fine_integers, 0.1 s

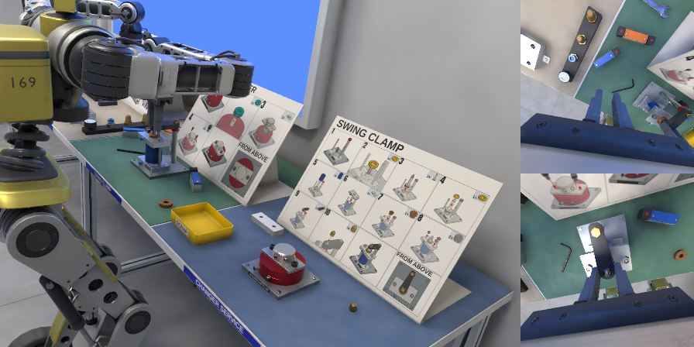R 291 93 136, 0 0 -100, 2 -100 0, 26. L 311 320 198, 0 0 -100, 34 -94 -1, 19. Base. Camera -252 -1067 567, 58 71 -40, 80 -58 12
29128,9307,13601,-31390,-322,51,2609,31054,31960,19819,-30895,-5392,60,1853,0,0,0

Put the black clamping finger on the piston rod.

29127,9307,13501,-31397,-327,30,4109,31058,31959,19816,-30894,-5391,62,1853,-23,-2,2
